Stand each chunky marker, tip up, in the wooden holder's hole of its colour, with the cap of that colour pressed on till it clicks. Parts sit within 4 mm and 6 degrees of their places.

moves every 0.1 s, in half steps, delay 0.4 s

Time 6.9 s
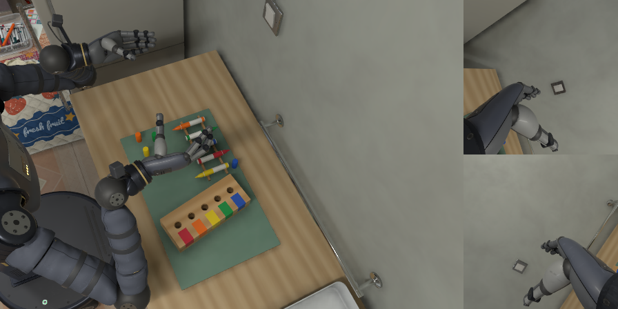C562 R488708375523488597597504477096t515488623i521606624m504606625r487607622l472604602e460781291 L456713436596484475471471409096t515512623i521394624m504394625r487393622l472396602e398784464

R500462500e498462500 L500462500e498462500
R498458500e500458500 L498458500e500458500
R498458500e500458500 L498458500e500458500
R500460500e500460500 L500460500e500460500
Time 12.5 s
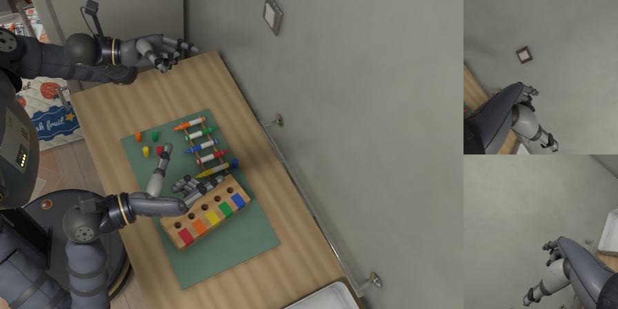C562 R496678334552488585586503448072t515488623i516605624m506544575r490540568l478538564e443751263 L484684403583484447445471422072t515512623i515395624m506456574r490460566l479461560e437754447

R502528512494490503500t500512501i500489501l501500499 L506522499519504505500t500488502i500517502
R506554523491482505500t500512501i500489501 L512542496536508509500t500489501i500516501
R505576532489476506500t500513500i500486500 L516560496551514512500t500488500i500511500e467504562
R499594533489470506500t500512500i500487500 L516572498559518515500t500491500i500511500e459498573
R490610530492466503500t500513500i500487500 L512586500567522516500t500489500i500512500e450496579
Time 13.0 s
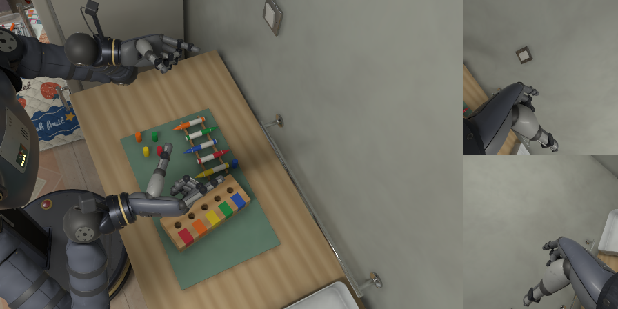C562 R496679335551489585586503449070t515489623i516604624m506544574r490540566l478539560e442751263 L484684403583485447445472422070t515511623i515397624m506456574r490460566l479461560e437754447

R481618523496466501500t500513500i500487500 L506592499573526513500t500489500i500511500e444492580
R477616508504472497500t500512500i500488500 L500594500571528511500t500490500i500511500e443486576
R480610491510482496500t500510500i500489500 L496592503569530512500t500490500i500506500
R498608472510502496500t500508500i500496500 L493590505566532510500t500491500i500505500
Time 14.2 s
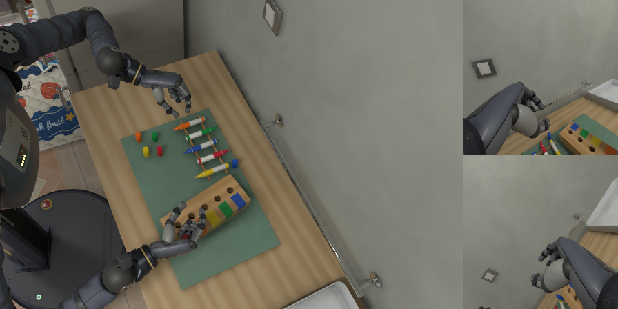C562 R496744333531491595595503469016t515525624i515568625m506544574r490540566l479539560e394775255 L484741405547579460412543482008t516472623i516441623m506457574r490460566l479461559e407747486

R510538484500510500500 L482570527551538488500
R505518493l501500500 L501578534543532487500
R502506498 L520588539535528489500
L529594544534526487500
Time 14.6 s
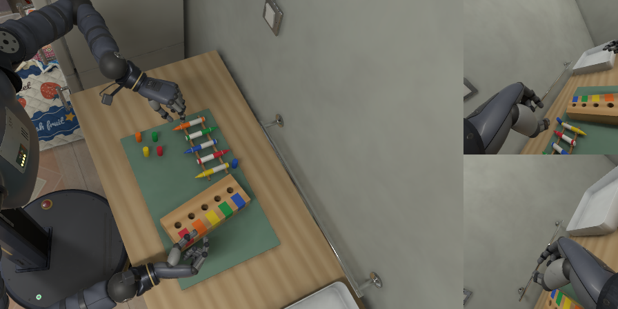C562 R501766323548488587588503452011t516528624i516566625m506544574r490540566l478539560e384782265 L479758409542589483415545527014t515474624i515432625m506457575r490460567l478461560e398741493

L529592544534526487500
L527594544533526489500
L527590542531524489500
L524582537527520490500
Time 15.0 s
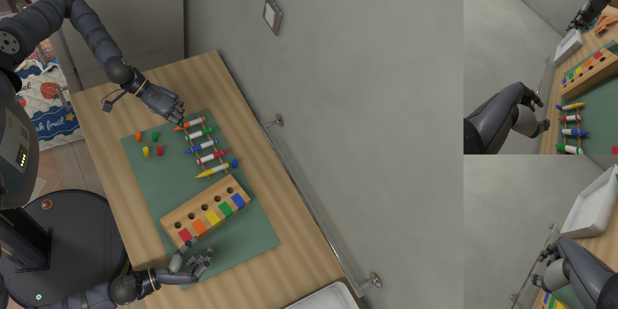C562 R503771321551488585586503449017t515524625i515568626m506544574r490540566l479539560e382784267 L479775417548588501430537561016t515475624i515431625m506457575r490460567l478461560e391739496

L520568527521516491500
L517550518513510494500
L511532508508506499500
L505514503
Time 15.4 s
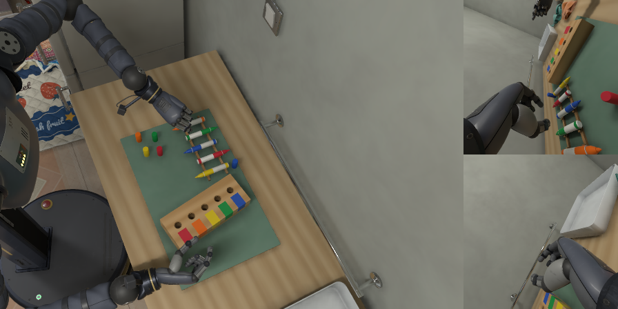C562 R503771321551488585586503449017t515524625i515568626m506544574r490540566l479539560e382784267 L486796427557581512447525581016t515475624i515431625m506457575r490460567l478461560e391741495

L500502502500500500500
hold
hold
L506520499
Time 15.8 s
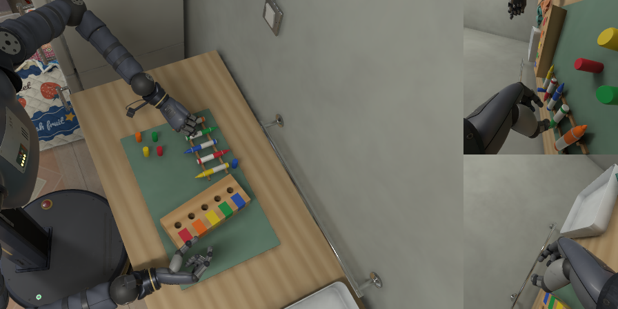C562 R503771321551488585586503449017t515524625i515568626m506544574r490540566l479539560e382784267 L489807432562577516455518588016t515475624i515431625m506457575r490460567l478461560e393744493

L512540498
R500500500 L514544500
L512538502
L510530502
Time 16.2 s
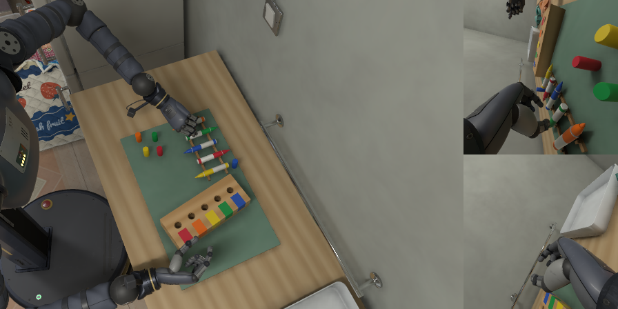C562 R503771321551488585586503449017t515524625i515568626m506544574r490540566l479539560e382784267 L490808432562577516456517588016t515475624i515431625m506457575r490460567l478461560e393744493

L508520501
L504510501
L500504500
hold
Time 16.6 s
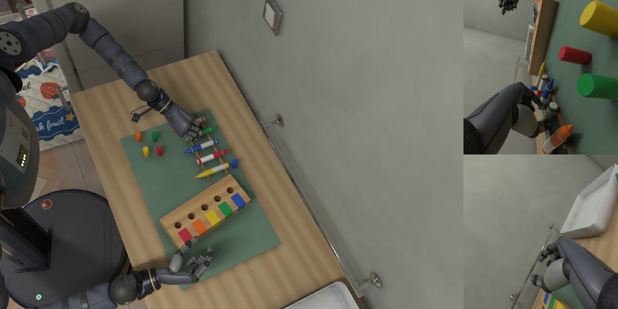C562 R503771321551488585586503449017t515524625i515568626m506544574r490540566l479539560e382784267 L493817432562577516456517588016t515475624i515431625m506457575r490460567l478461560e395750490

hold
R508502525495494521500 L500500500500500498500t500495500i499503500
R516506552490488542500e540504508 L500500500502500498500t500494500i499504500
R518506566486484553500e565500504 Lt500494500i500504500
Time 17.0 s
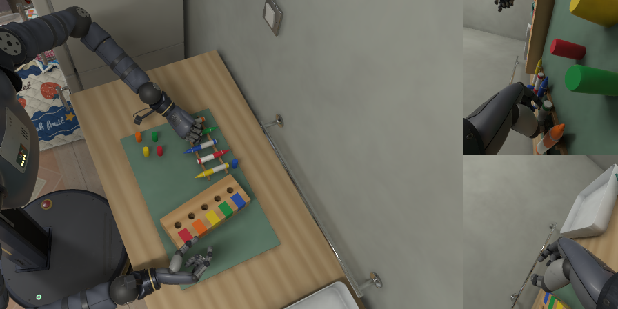C562 R503771321551488585586503449017t515524625i515568626m506544574r490540566l479539560e382784267 L494820432562577516456517588016t515475624i515431625m506457575r490460567l478461560e396752489

R521508570485482557500e592494504 Lt500499500i500505500
R522510574483480559500 Lt500502500i500505500
R524512573483480561500 Lt500502500i500505500
R524512573483480561500 Li500505500
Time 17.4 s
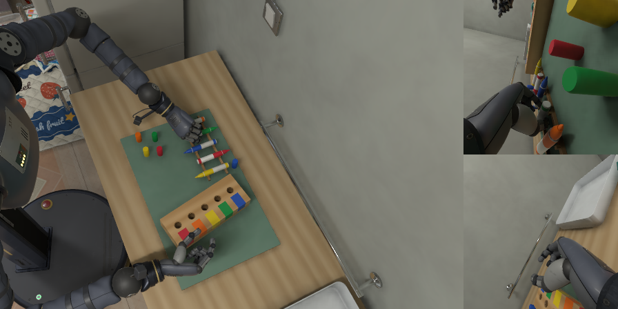C562 R505772329547502588586519453017t515524625i515568626m506544574r490540566l479539560e386784269 L494820432563576517456517588010t515471625i515434625m506457575r490460567l478461560e395752488

R524512575483480561500 Li500505500
R524512575481480562500 Li500505500
R524510575483480559500 L500494498i501506500
R521510572484480555500 L500468488499506496500t501495499i501503499r500500499
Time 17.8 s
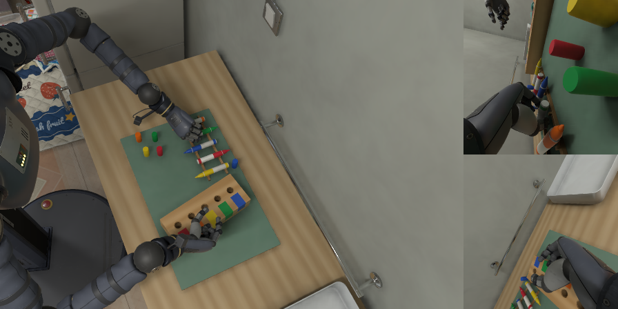C562 R509776345526529592577551462017t515524625i515568626m506544574r490540566l479539560e410782271 L494820432563576517456517588008t515471625i515440626m506457575r490460567l478461560e395752488

R518512566485482549500 L502440473503516491500t501490498i501506497m500500497r500500497l501500498
R510512551489488534500 L506430448505528483500t501488497i501506497
R502512536495494517500 L509436426508538474500i501508497m500500497r500500497l501500497
R499508518497498507500 L508446412511546470500i501505499m500500497r500500497l501500497
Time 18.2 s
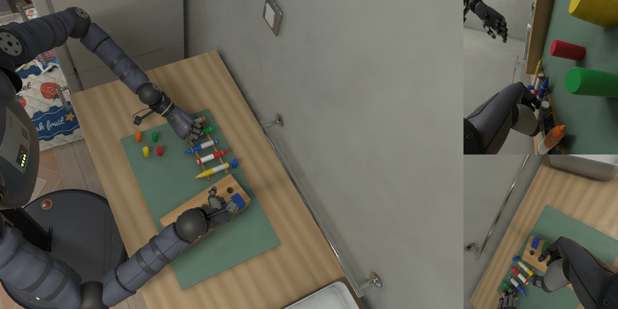C562 R513779362495545589552577464017t515524625i515568626m506544574r490540566l479539560e437772285 L494818432563576516457517588007t515472625i516444626m506457575r490460567l478461560e395752489

L512454409513548470500i501504499m500500497r500500497
L514464409511548468500t500496499i501505498m500500497r500500497l500500498
L512472411509548468500t501494498i501506497m500500497r500500497l500500498
L512478421510544472500t501493498i501507497m500500497l500500498
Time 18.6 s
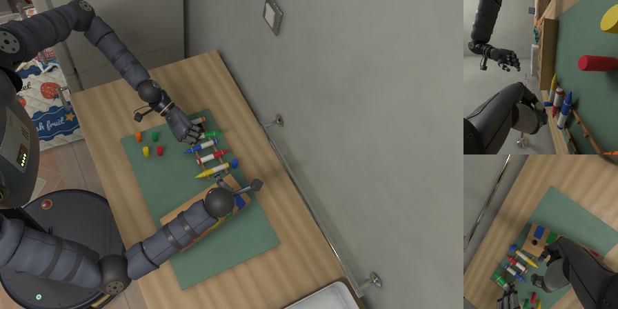C562 R514782372477548585537585462017t515524625i515568626m506544574r490540566l479539560e450763300 L496804418576564503481517597000t516463622i517449624m506457571r490460563l479461557e400746490

L512484433508536476500t501492497i501507497m500500497r500499497l500499498
L508490450507526483500m500500497l500499498
L505494467504518489500t500496499i500504499m500500497l500499498
L502496486t500500501i500500501m500499498r499499499
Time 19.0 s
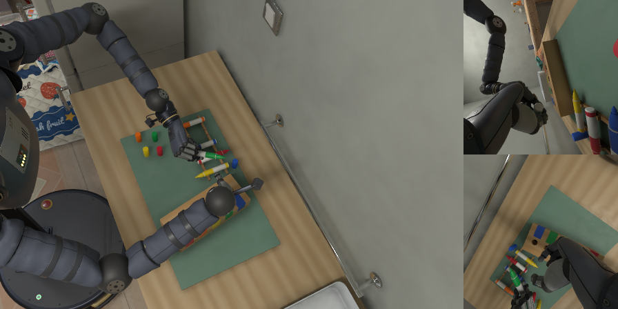C562 R514782372477549584537584462017t515524625i515568626m506544574r490540566l479539560e450763301 L498796400586547481516510598000t516463623i518451623m506456568r490460560l479460555e411743485

L499500496500502498500i500501500m500499500r499498500
Lt500498500
Lt500496499i500503499l500500501
R500500500500502502500 Li500504499m500500501
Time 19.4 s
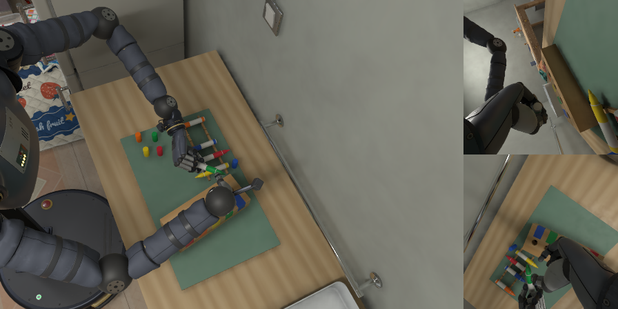C562 R514782372477549584537584462017t515524625i515568626m506544574r490540566l479539560e450763301 L501793387586536464538500592000t515462622i517451624m506456564r490459557l479459552e420741480

R497502505498508510500
R492502511495512519500 Li501504499
R488504516494516523500e512484512 Lt501495499i501505498
R486504516494516525500e515480504 Lm500500499r500500499l501499499
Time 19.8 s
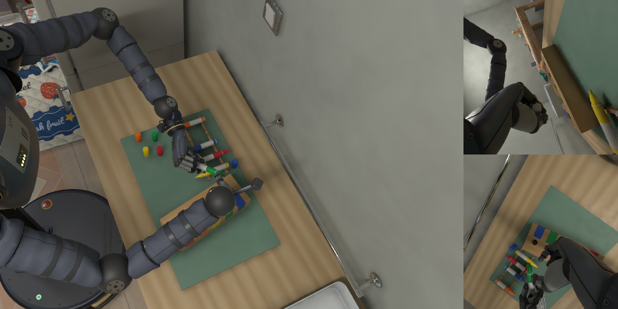C562 R514782372477549584537584462017t515524625i515568626m506544574r490540566l479539560e450763301 L500793387586536464539500592000t515463623i517450624m506455564r490457557l478459552e420742480

R489508518495514523500e515480506
R490512524495512519500e511484508
R490512526498508510500e507490509
R494512523e503496506
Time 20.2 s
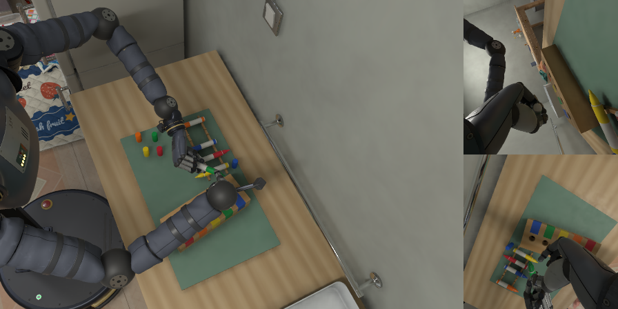C562 R512783375479548585520587455017t515524625i515568626m506544574r490540566l479539560e452761303 L500793387586536464539500592000t515463623i517451624m506455565r490457558l478459552e420742480

R496506515500500500500e501498504
R498502502e500498502
hold
hold
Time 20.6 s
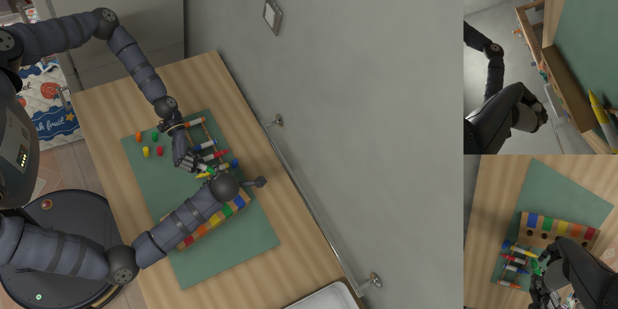C562 R510785380480548585507588452017t515524625i515568626m506544574r490540566l479539560e454758305 L501793387586536464539500592000t515462624i517451624m506455564r490457557l479458551e420742480

R500500500t500505500i500495500
R500500500500502498500t500506500e502496490
Rt500506500i500494500
Rt499505500i500494500
Rt499505500i500494500
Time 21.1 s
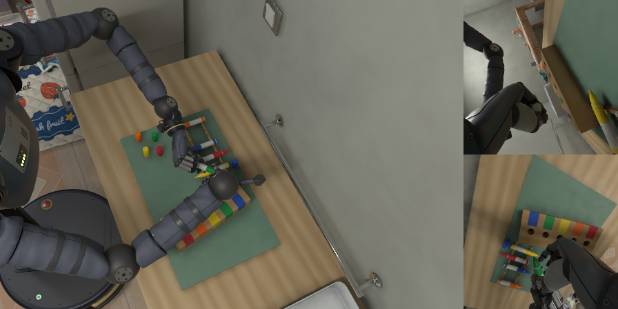C562 R510786381480548585507588452017t515524625i515568626m506544574r490540566l479539560e454757305 L500793387586536464539500592000t515462624i517451624m506455564r490457557l479458551e420742480

Rt500505500i501494500
Rt501505498i501494498m500500499l500500499
Rt502510496i502490496m500500497r500500497l500500497 Lt501494498
Rt501515494i502486494 Lt501493498i501507498m500500499
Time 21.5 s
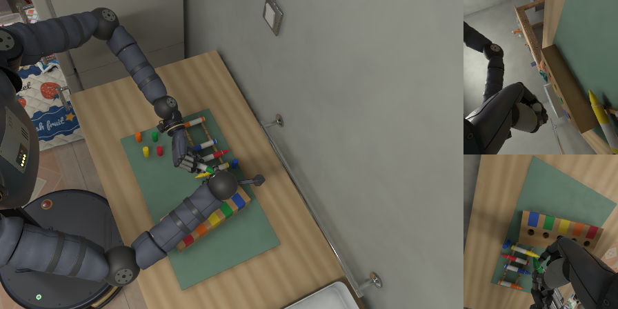C562 R510786381481549585507587452007t515531625i515562626m506544574r490540566l479539560e455757304 L500793387586536464539500592000t515462624i517451624m506455564r490457557l479458551e420742480

Rm500500497r500500497l501500497 Lr500499499
Rm500500497r500500497l501501497 Lt501495498i501506498r500500499
Rt502514496m500500497 Lt500498499i500502499
Ri502486495m500500497r500500497l500500498 L500500500500500498500t500501500i500499500m500500501r500501500
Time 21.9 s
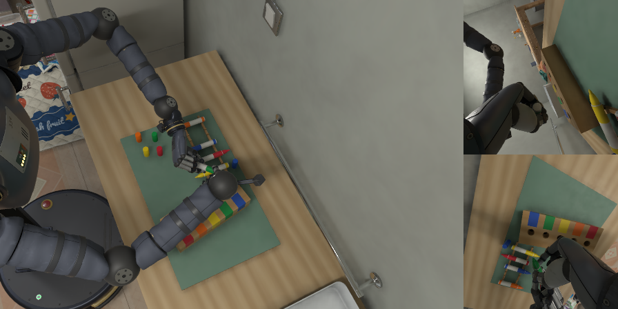C562 R510786381481548585507587452005t515531625i516560626m506544574r490540566l479539560e455757304 L500793387586536464539500592000t515462624i517451624m506455564r490457557l479458551e420742480

Rm500500497r500501497l500500498 Lt500502500i500497500
Lt500503500i500496500
Rm500500497r500501497l500501498 Lt500504500i499494500m500500501r500500501
Lt500511501i498484501m500502504r500501502l500500503
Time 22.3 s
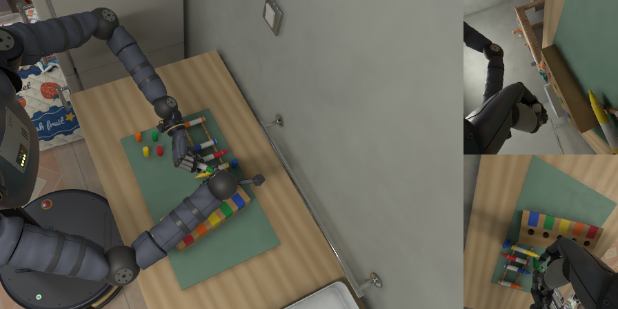C562 R510786381481548585507587452004t515532624i516560625m506544570r490540561l479540555e455757304 L500793387586536464539500592000t515463623i517451625m506455563r490457556l479458551e420742480

Rm500500497r500501498l500501498 Lt500509501i498485501m500502505r500502506l500501504
Lm500502505l501503504
Lm500499506l501502504
Rt502515496m500501499r500501499l500501499 Li500498500m500499506r500500502l500501504
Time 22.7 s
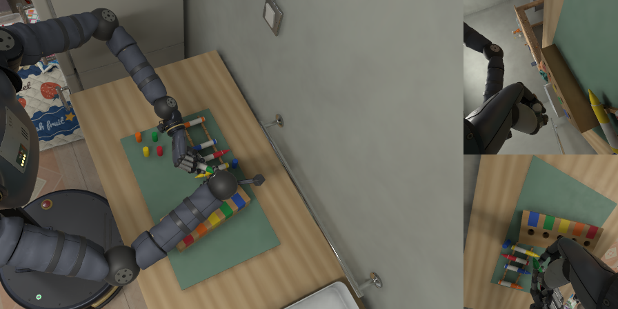C562 R510786381481548585507587452004t515532624i516560625m507544567r490541559l479540553e455757304 L501793387586535464539500592000t515465623i517448624m506455564r490458557l479458551e420742480

Lm500498505r500500502
Lm499499504r500500502e490514502
Lr500500502e488522500
Lm500501500e488520500
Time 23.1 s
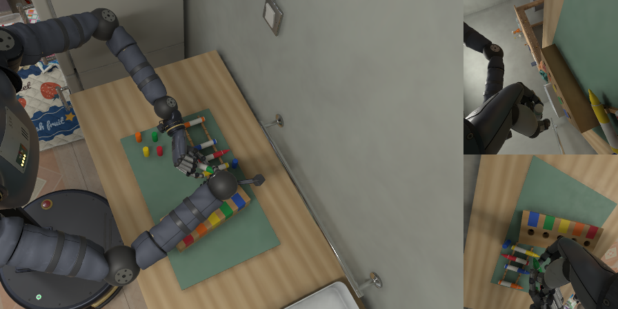C562 R510786381481549585507587452004t515532624i516560625m507544564r490542556l478541551e455757304 L501793387586535464539500592015t515474624i515432626m506457570r490460563l479461556e420742480

Lr500500501e488520498
Le486522498
Lm500500499e485522496
Le485524496
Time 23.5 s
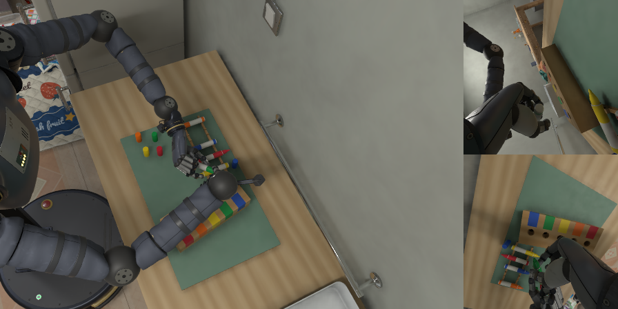C562 R510786381481549585507587452005t515532624i516560625m507545563r490543556l478542550e455757304 L501793387586535464539500592017t515475624i515431626m506456576r490460565l478461559e418745480

L500498500e485526494
L494496503498500500500e480524499
L466488515494496503500e463508520
R502498498500500498500 L440480530489490508500e444494541
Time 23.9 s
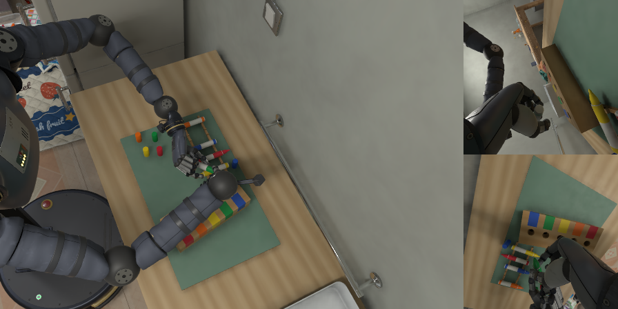C562 R510786381481548585507587452005t515532624i516560625m507545563r490543556l478542550e455757304 L501793387586535464539500592016t515475625i515431626m506457575r490460566l478461559e416749479

R516488487496496486500 L435482535476480518500
R531480475492490473500 L445490535466470526500
R526484474490486459500 L460498530460466529500
R511490478486482448500 L469502525458466529500
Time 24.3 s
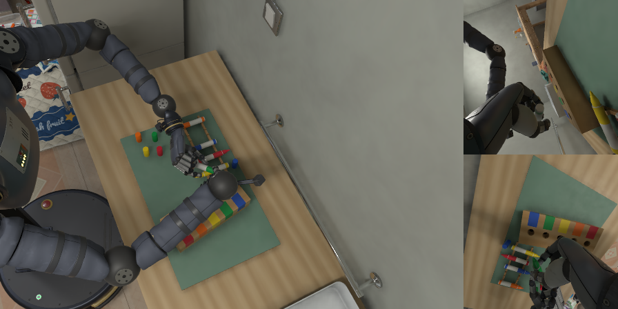C562 R510786381481548585507587452005t515532624i516560625m507545563r490543556l478542550e455757304 L499793388586535464538501592016t515475625i515431626m506456574r490460566l478461559e410753480

R498494484485482444500 L471502525458466531500
R492494487485482444500 L472502527460464530500
R492496487483482444500 L474504526460464529500
R494496487483480444500e480506450 L474504526458464527500
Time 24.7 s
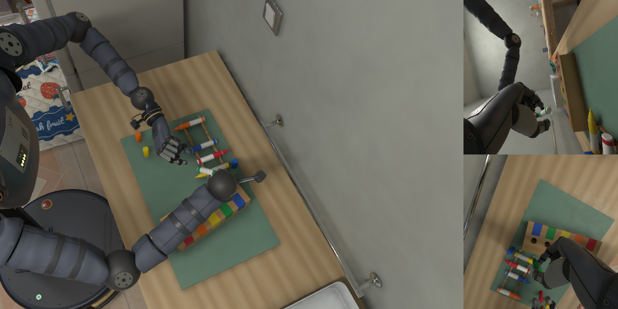C562 R514783378484555582522583449005t515532624i516560625m507545563r490543556l478542550e455755300 L486790396586542472519525595016t515475625i515431626m506456574r490460566l478461559e394757487

R494496487485480444500 L474504526458464527500
R492498485485482446500 L474506526459464525500
R492502487486484450500 L472506527459464525500
R495506491489486457500 L472508527457464523500
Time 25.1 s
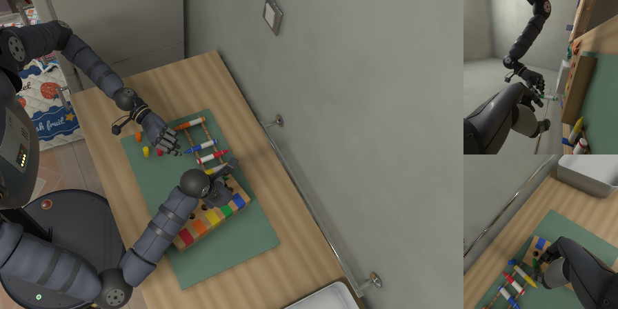C562 R514782373502569572565554447005t515532624i516560625m507545563r490543556l478542550e451759289 L479791403580556479481557580016t515475625i515431626m506456574r490460566l478461559e378765484

R497514494493490471500 L474508526457462521500
R497518494495494483500 L474510528459460521500
R499514496 L472510529459460521500
R500504498500500498500 L472510527456460519500
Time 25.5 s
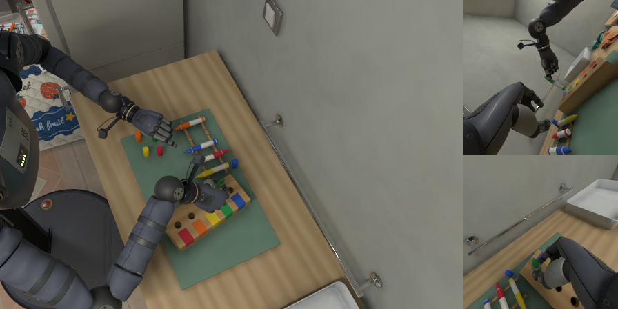C562 R514782370521573565587516453005t515532624i516560625m507545563r490543556l478542550e446761280 L473792409574565481450571549016t515475625i515431626m506456574r490460566l478461559e360774476

R500500500 L474512526458460517500
L474514526458460517500e451512408
L472512527458460517500e458508409
L472512527458460517500e465504416
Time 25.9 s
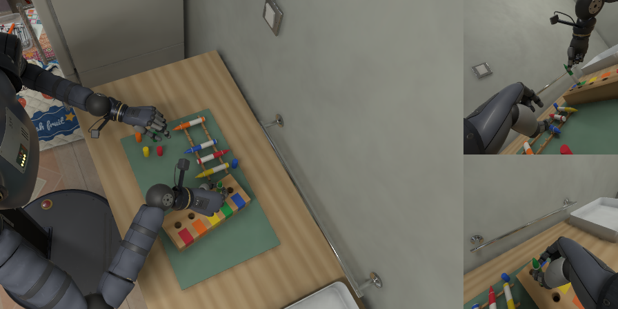C562 R513785369529571564591501458005t515532624i516560625m507545563r490543556l478542550e442763277 L467794415569570479431572513016t515475625i515431626m506456574r490460566l478461559e344780460

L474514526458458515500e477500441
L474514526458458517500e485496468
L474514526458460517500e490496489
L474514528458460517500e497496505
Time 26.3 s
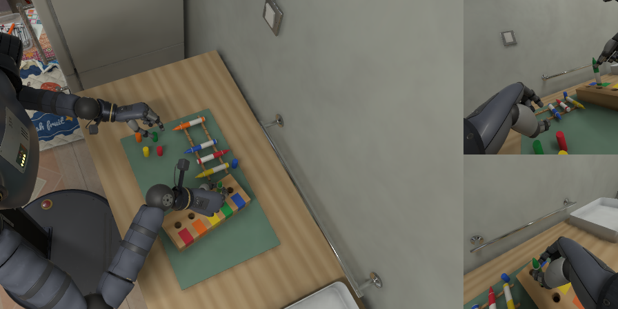C562 R513785369529571564591501458005t515532624i516560625m507545563r490543556l478542550e442763277 L461797421566571476425558468016t515475625i515431626m506456574r490460566l478461559e332783439

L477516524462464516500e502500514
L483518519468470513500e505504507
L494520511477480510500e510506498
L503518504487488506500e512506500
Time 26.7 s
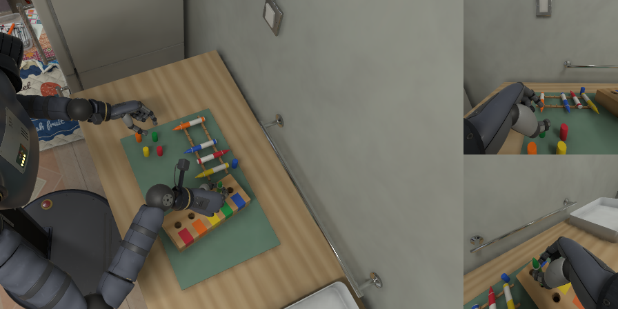C562 R513785369529571564591501458005t515532624i516560625m507545563r490543556l478542550e442763277 L454800427565571473438529427016t515475625i515431626m506456574r490460566l478461559e328783431

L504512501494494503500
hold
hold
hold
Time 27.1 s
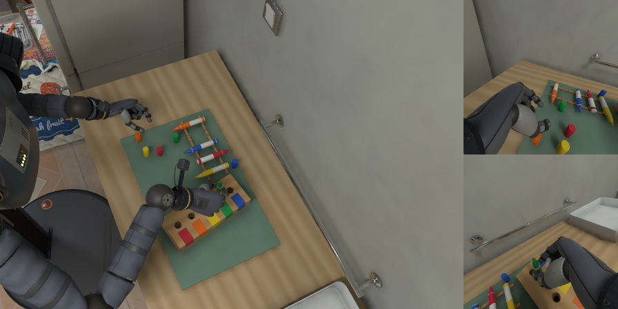C562 R513785369529571564591501458005t515532624i516560625m507545563r490543556l478542550e442763277 L451804431564570470455503411016t515475625i515431626m506456574r490460566l478461559e329783433

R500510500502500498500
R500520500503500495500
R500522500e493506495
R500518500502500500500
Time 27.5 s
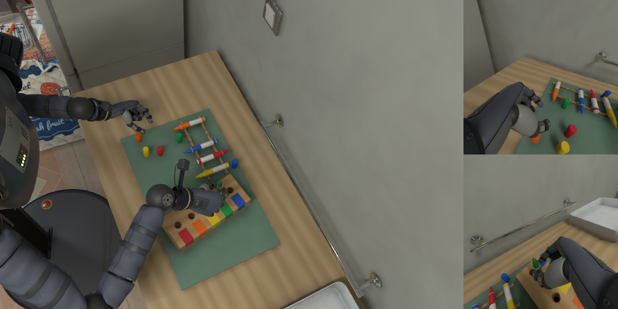C562 R513785369529571564591501458005t515532624i516560625m507545563r490543556l478542550e442763277 L451806432564571470458500409016t515475625i515431626m506456574r490460566l478461559e330784433

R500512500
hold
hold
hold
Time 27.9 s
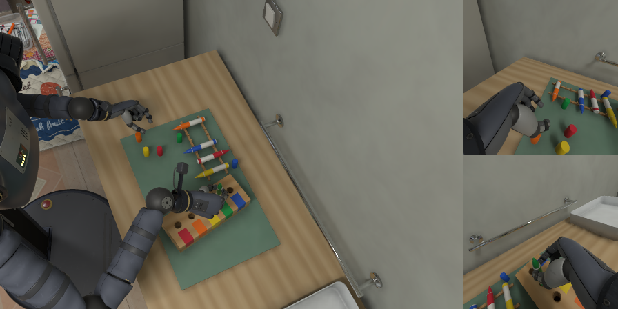C562 R514789369530570565591500458005t515532624i516560625m507545563r490543556l478542550e440765276 L451806432564571470458500409016t515475625i515431626m506456574r490460566l478461559e330784433

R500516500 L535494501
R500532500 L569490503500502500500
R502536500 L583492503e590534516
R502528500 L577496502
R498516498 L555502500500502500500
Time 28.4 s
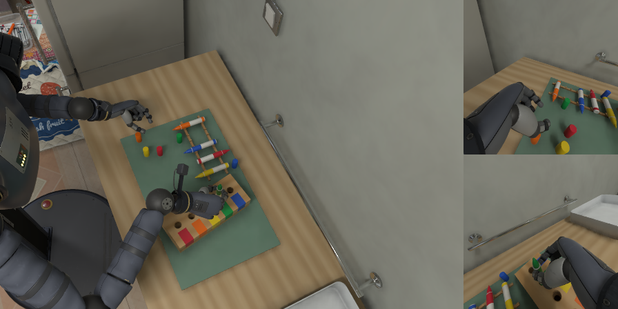C562 R514790369530569565591500458005t515532624i516560625m507545563r490543556l478542550e440765276 L451806432564571470458500409016t515475625i515431626m506456574r490460566l478461559e330784433

L532508495
L516508498
hold
hold
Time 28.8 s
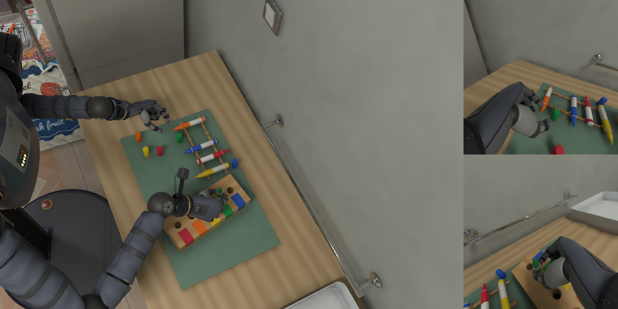C562 R514796369530570565591500458005t515532624i516560625m507545563r490543556l478542550e438768277 L465804432564571470457500410016t515475625i515431626m506456574r490460566l478461559e348791435

hold
R500502500500500500500t501511497i501490497 L509516495e508500513
R502502500502500500500t500504499i500497499 L521532489e520500521
Rt500499500i500501500 L523536490e520502509
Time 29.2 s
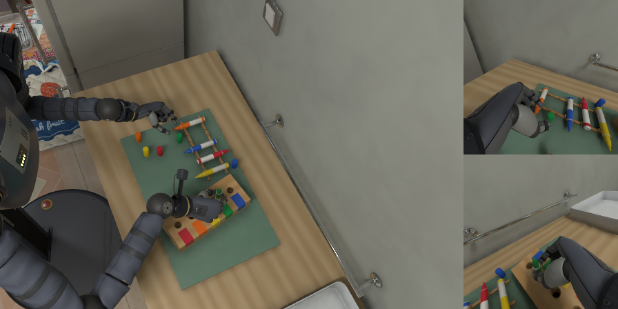C562 R513797369530569565591500458005t516532624i516560625m507545563r490543556l478542550e438768277 L472806432564571469456500410016t515475625i515431626m506456574r490460566l478461559e352792434

Rt500498500i500502500 L521534491e516504496
Rt500497500i500503500 L517526491
R495496497t500496500i500504500 L511518494
R479480485498498500500t500494500i500506500m500498503r500500503l501498504 L506510497
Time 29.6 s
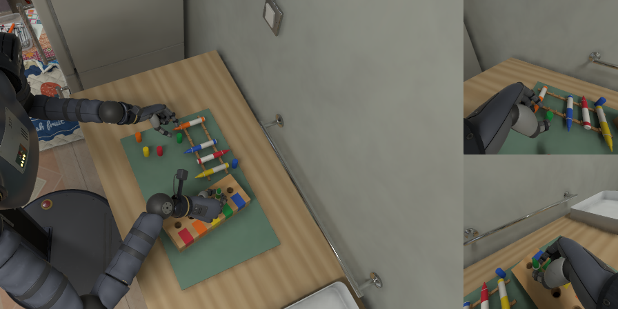C562 R513797369531569566591500458005t516532625i516560625m507545563r490543556l478542550e437768277 L474809430564571469456500410016t515475625i515431626m506456574r490460566l478461559e354792437

R457466472498494500500m500499503r500499504l500499503
R431470470498490500500t499498500m500499509r500498507l501498506e477480441
R409486474498486500500m500499507r500499504l500499503e466482438
R400498481498484500500m499500506r500500504l500500502e459488442
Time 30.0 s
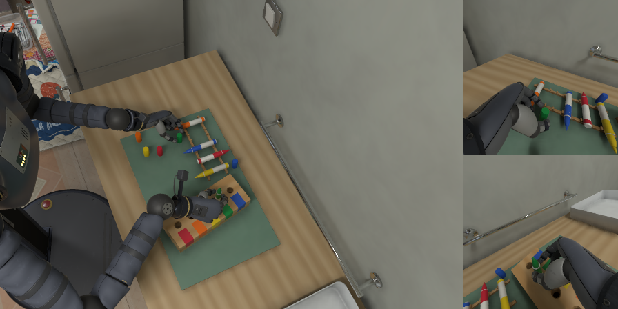C562 R513797369530569566591500458010t516529625i516564625m507545563r490543556l478542550e437768276 L478815429564571469456500410016t515475625i515431626m506456574r490460566l478461559e357793435

R401504485500482502500r500500502l500500502e458490450 L498500500
R413506489500484502500m500501502r500500502e461490458
R428506491500488500500i499500500r500500502e466492467
R446504492500490500500r500500502l500500502
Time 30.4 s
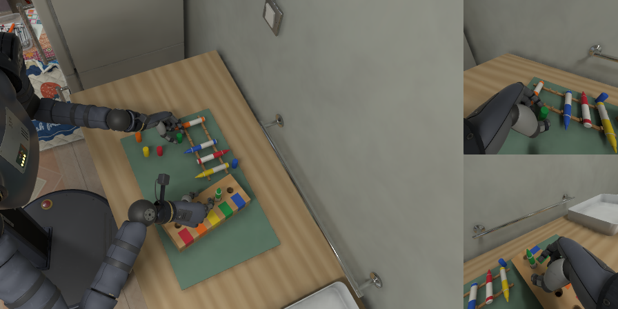C562 R499792362526570567593499464016t515525625i516568625m507543571r490541562l478540556e432764265 L478816429564570469456500410016t515475625i515431626m506456574r490460566l478461559e357793435

R465502495r500499501
R484502499498496500500r500499501l501500501
hold
R500500500500500500500
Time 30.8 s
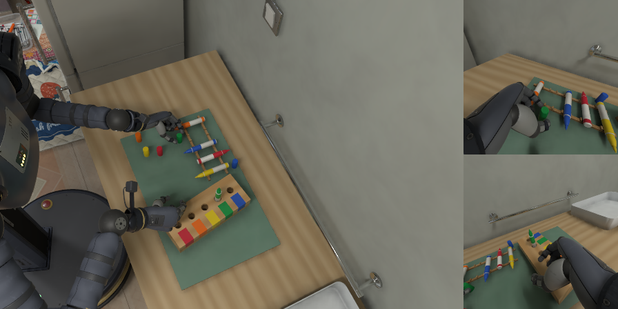C562 R481793360519570569597500474016t515525625i516568625m506544573r490541564l478540558e423763256 L478815429564571469456500410016t515475625i515431626m506456574r490460566l478461559e357793435

hold
hold
L500500500500500502500t500495500i500504500
Li500505500
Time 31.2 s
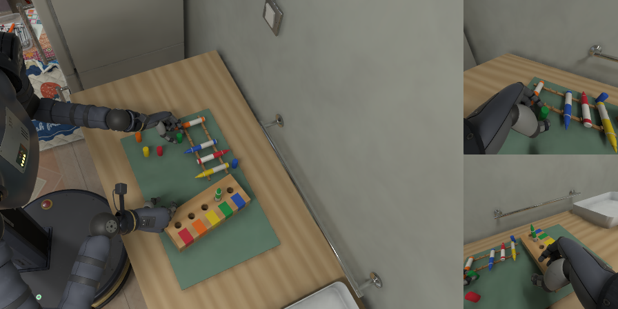C562 R474793359516571569598500478016t515525625i515569626m507544574r490540566l479540559e421762254 L478816429564571469456500410016t515475625i515431626m506456574r490460566l478461559e357793435

Lt500495500i500505500
Lt500495500i500506500
Lt500496500i500506500
Lt500498500i500504500
Lt500495498i501506498
